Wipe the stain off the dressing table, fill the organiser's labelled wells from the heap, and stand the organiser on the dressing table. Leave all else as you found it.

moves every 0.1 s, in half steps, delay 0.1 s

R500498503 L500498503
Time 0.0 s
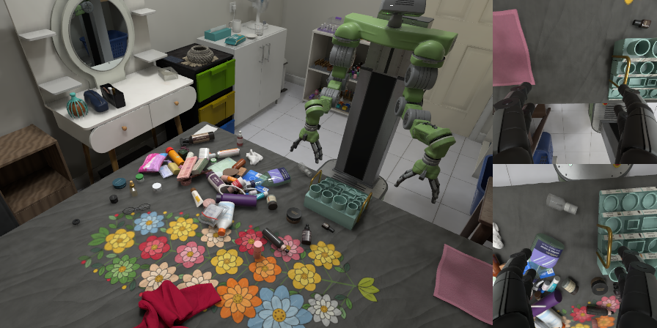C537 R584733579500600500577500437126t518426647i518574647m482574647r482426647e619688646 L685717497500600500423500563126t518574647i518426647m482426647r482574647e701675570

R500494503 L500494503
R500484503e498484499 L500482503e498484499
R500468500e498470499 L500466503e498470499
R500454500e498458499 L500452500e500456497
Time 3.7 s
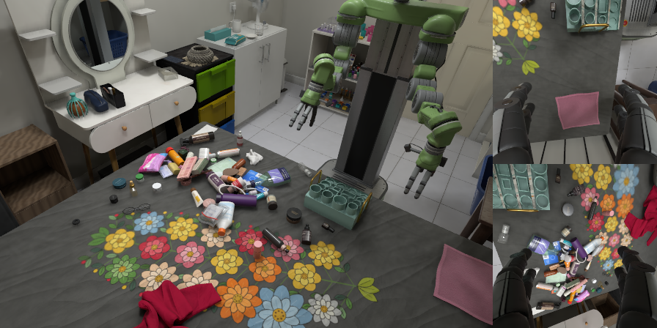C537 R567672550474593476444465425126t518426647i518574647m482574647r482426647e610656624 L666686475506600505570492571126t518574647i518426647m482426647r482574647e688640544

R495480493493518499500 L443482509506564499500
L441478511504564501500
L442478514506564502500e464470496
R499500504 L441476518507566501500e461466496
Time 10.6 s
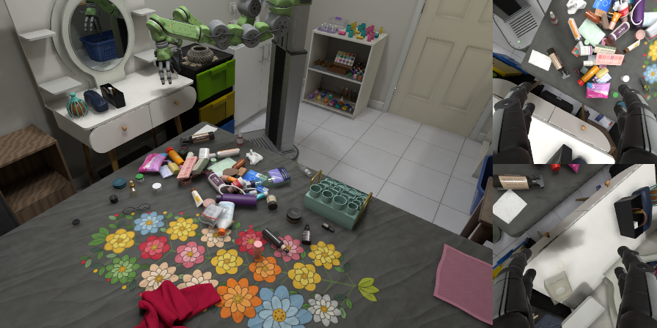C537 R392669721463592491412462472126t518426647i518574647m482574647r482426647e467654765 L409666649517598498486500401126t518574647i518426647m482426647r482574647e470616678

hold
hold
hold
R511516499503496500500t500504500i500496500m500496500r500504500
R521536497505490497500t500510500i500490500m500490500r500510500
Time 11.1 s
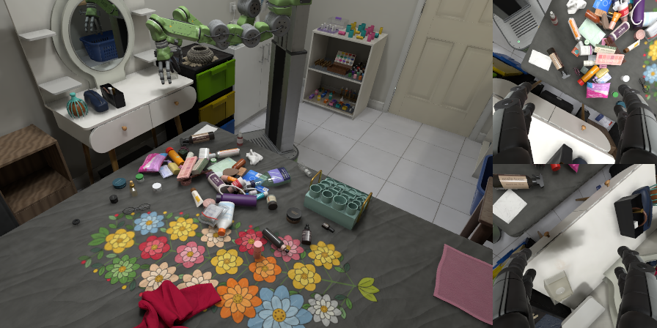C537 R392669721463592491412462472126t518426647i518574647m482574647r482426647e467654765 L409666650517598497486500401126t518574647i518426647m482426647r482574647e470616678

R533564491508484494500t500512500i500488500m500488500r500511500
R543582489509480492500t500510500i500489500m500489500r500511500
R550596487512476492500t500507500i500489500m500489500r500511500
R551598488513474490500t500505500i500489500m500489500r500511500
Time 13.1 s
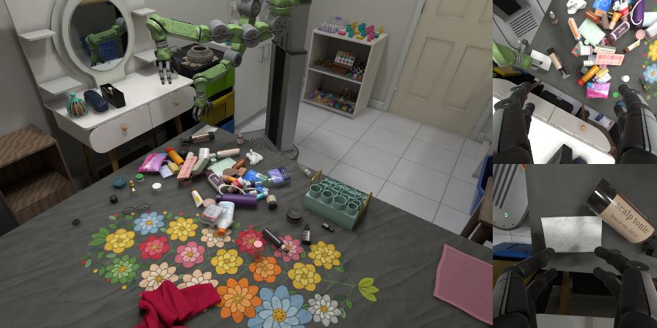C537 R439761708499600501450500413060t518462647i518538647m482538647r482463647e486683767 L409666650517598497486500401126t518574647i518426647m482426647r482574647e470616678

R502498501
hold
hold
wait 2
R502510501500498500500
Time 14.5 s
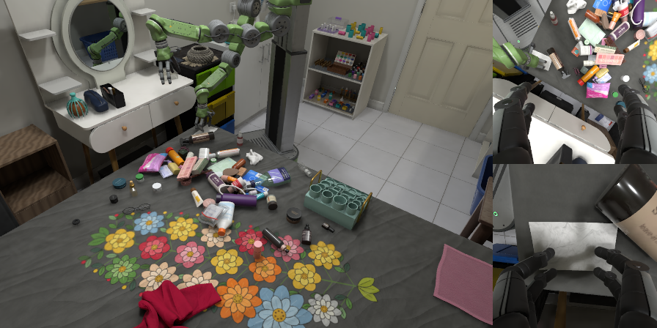C537 R440779707500600501453501412060t518462647i518538647m482538647r482463647e483682762 L409666650517598497486500401126t518574647i518426647m482426647r482574647e470616678

R502518504
R502508501
hold
hold
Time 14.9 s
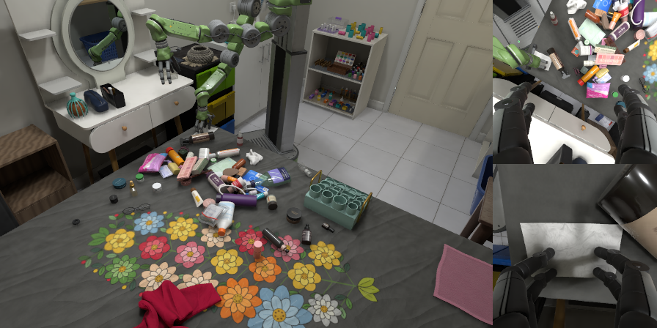C537 R440783707500600500453500412059t518462647i518537646m482537646r482462646e481681760 L409666650517598497486500401126t518574647i518426647m482426647r482574647e470616678

hold
R502502504t500503500i500498500m500498500r500503500
R502500504t500505500i500495500m500495500r500505500
Rt500505500
Rt500505500r500505500
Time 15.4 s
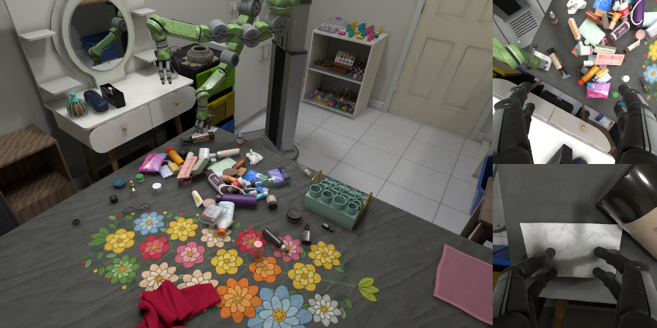C537 R440783707500600500453500412054t518465647i518536646m482535646r482464646e481681760 L409666650517598497486500401126t518574647i518426647m482426647r482574647e470616678

Rt500505500i500495500m500495500r500505500
Rt500505500r500505500
Rt500505500i500496500m500495500r500505500
Rt500505500i500496500m500495500r500505500
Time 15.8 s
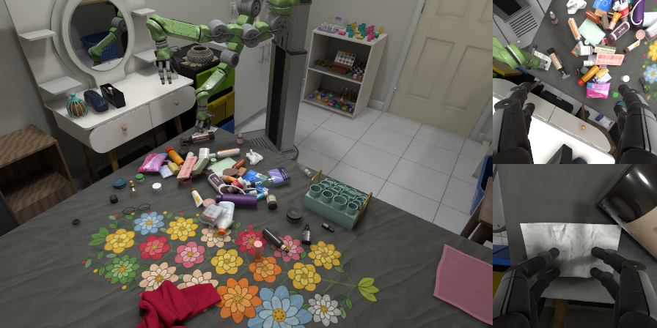C537 R440783707500600500453500412046t518470647i518532646m482532646r482468646e481681760 L409666650517598497486500401126t518574647i518426647m482426647r482574647e470616678

Rt500505500i500496500r500505500
Rt500505500i500496500m500495500r500505500
Rt500505500i500496500r500505500
Rt500505500i500496500m500496500r500505500
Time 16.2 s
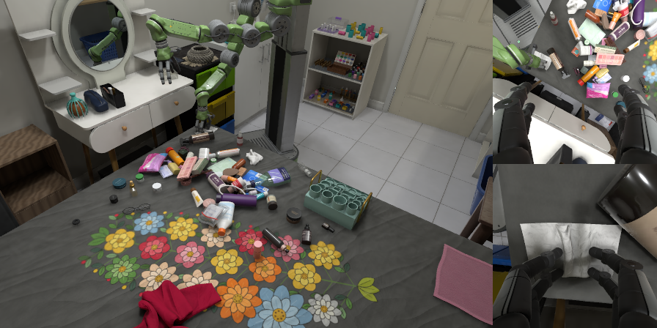C537 R440783707500600500453500412038t518475647i518529646m482528646r482473646e481681760 L409666650517598497486500401126t518574647i518426647m482426647r482574647e470616678

Rt500506500i500496500m500496500r500505500
Rt500506500i500496500m500496500r500505500
Rt500506500i500496500m500496500r500505500
Rt500506499i500496500m500496500r500505500
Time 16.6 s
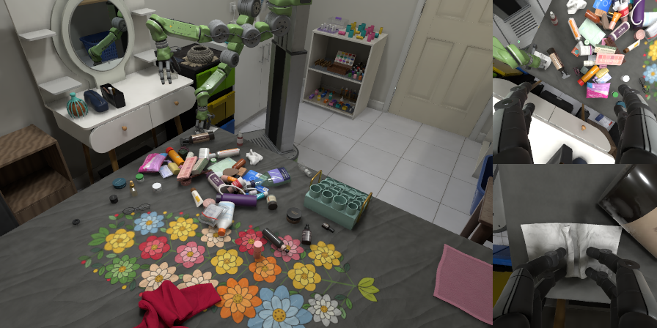C537 R440783707500600500453500412028t518481647i518525646m482524646r482479647e481681760 L409666650517598497486500401126t518574647i518426647m482426647r482574647e470616678

Rt500506499i500496500m500496500r500505500
Rt500505500i500496500m500496500r500505500
Rt500504500i500496500m500496500r500505500
Rt500504500i500496500m500496500r500505500
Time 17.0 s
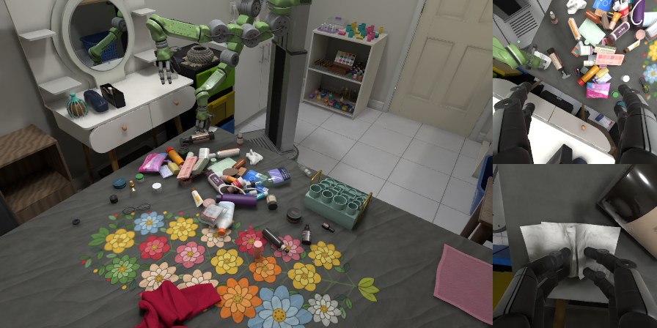C537 R440783707500600500453500412018t518487646i518521646m482520646r482484647e481681760 L409666650517598497486500401126t518574647i518426647m482426647r482574647e470616678

Rt500505500i500496500m500496500r500505500
Rt500504500i500496500m500496500r500505500
Rt500504500i500496500m500496500r500506500
R502498501t500505500i500496500m500495500r500506500
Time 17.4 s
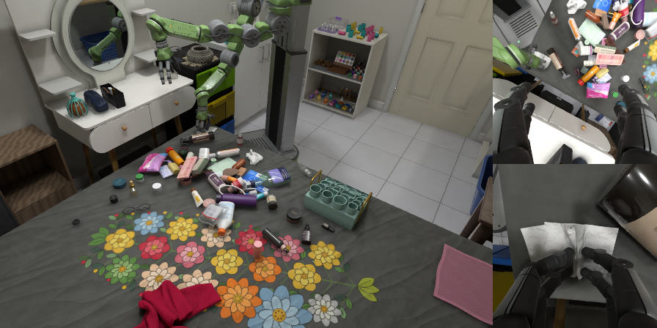C537 R440783707500600500453500412009t518492647i518517646m482516646r482488647e481681760 L409666650517598497486500401126t518574647i518426647m482426647r482574647e470616678

R502488501t500505500i500495500m500495500r500506500
R502470501t500505500i500495500m500495500r500506499
R500440503t500504500i500495500m500495500r500506499
R500414503i500494500m500495500r500506500
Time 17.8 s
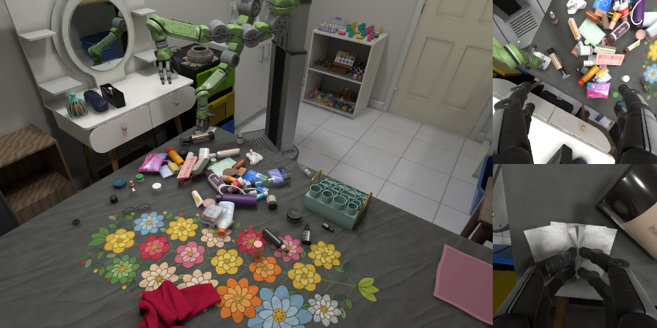C537 R440780707500600500453500412000t518497647i518513647m482511647r482494647e483682762 L409666650517598498486500401126t518574647i518426647m482426647r482574647e470616678

R502404501i500493499m500494499
R502408501i500492499m500493499r500506499
R502428501i500497498m500491498
R502450501t500522487i500470483m500470482r500531480
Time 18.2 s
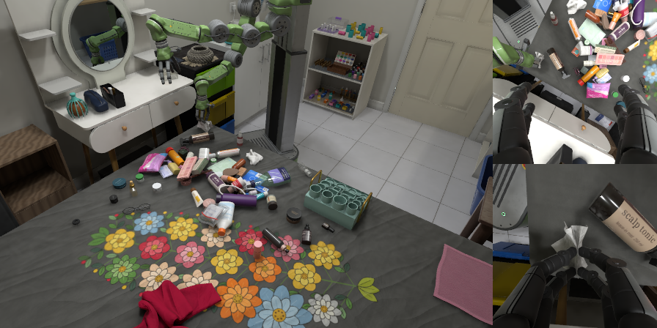C537 R440762707500600500453500412000t518496648i518512648m482511648r482495649e487684767 L409666650517598497486500401126t518574647i518426647m482426647r482574647e470616678

R502474501t500538470i500450458m500450456r500551453
R502488501t500546453i500441433m500442430r500557426
Rt500546454i500441434m500442432r500557427
Rr500557428e495490496 Le498502499
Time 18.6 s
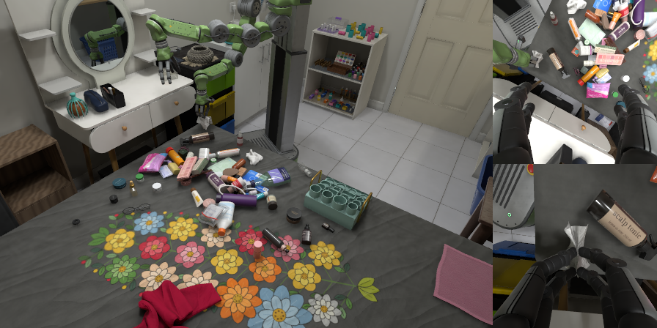C537 R440755707500600500453500412000t518498647i518513647m482510648r482495648e487683768 L409666650517598497486500401126t518574647i518426647m482426647r482574647e470616678

Rt500546456i500441436m500442434r500557430
Rt500546457i500442437m500442435r500557431
hold
hold
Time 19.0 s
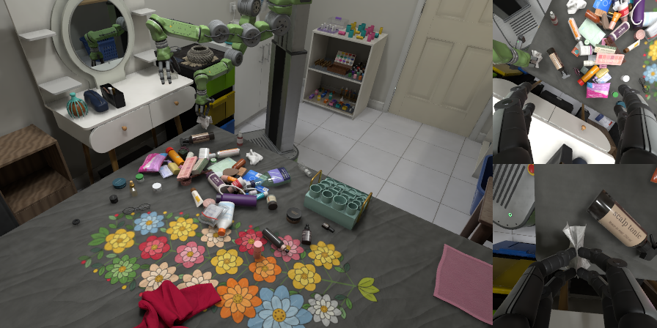C537 R440755707500600500453500412000t518497646i518511646m482510647r482495647e487682768 L409666650517598497486500401126t518574647i518426647m482426647r482574647e470616678

hold
hold
R492480504e496508499
R481460505500504500500e488504498
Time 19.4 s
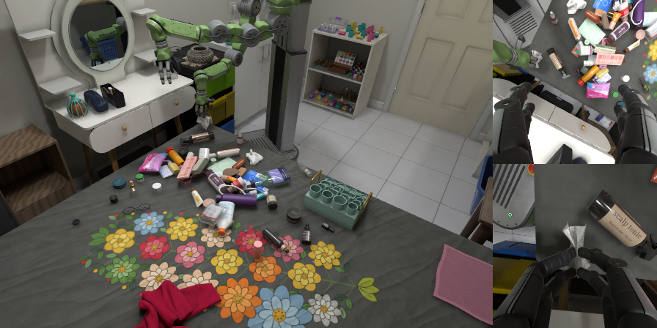C537 R440755707500600500453500412000t518497646i518511646m482510647r482495647e487682768 L409666650517598497486500401126t518574647i518426647m482426647r482574647e470616678

R465436505500510500500e480488493
R452416504500512500500
R442406504500514500500
R435406506500518500500
